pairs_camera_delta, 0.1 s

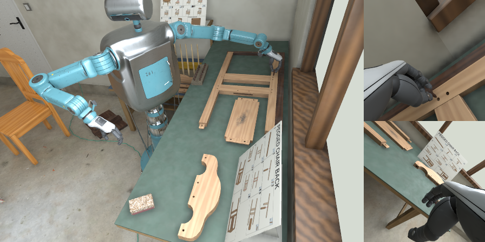R -323 88 1082, 13 75 66, 91 18 -37, 64, tips 15 7 124, 21 86 125, 5 86 125. L 606 -336 1510, 12 75 65, -97 -4 23, 2, tips 14 -39 124, 24 -59 126, 6 -53 125. Base. Camera 896, -13 -75 -65

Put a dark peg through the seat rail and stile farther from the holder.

R: position x=+0 y=+0 z=+0 grip=+1 thumb thumb_x=-1 thumb_y=+0 thumb_z=+0 index index_x=+0 index_y=+0 index_z=+0 middle middle_x=+0 middle_y=+1 middle_z=+0 | L: position x=+2 y=+3 z=+6 rotation rx=+0.0 ry=+0.0 rz=-0.1 grip=-2 thumb thumb_x=+5 thumb_y=-11 thumb_z=-4 index index_x=-3 index_y=+11 index_z=-4 middle middle_x=+0 middle_y=-1 middle_z=+0 | base forward=+0 left=+0 turn_left=+0.0
